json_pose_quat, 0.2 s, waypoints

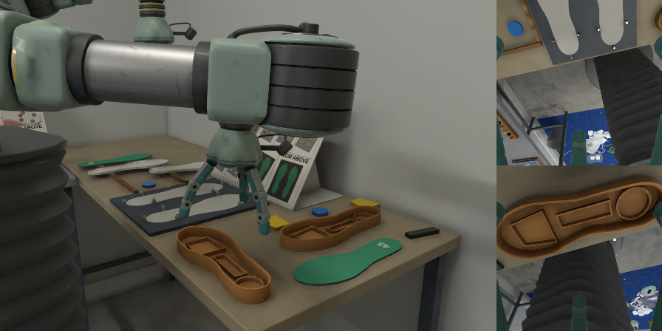R 397 -291 915, -3 7 -100, -92 -39 0, 142, tips 0 -82 147, 71 41 147, -71 41 147. L 538 65 1119, 0 0 -100, 0 -100 0, 142, tips 0 82 147, 71 -41 147, -71 -41 147. Base. Camera -109 -736 1176, 75 60 -26, 62 -78 -1
{"right": {"position": [0.397, -0.291, 0.915], "rotation": [0.021, -0.832, 0.554, 0.035], "gripper": 0.142, "thumb": [0.000, -0.082, 0.147], "index": [0.071, 0.041, 0.147], "middle": [-0.071, 0.041, 0.147]}, "left": {"position": [0.538, 0.065, 1.119], "rotation": [0.001, -1.000, 0.000, 0.001], "gripper": 0.142, "thumb": [0.000, 0.082, 0.147], "index": [0.071, -0.041, 0.147], "middle": [-0.071, -0.041, 0.147]}, "base": [0.000, 0.000, 0.000]}

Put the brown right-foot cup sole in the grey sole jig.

{"right": {"position": [0.408, -0.282, 0.920], "rotation": [0.004, -0.869, 0.495, 0.005]}, "left": {"position": [0.539, 0.065, 1.118], "rotation": [0.000, -1.000, 0.000, 0.001]}}
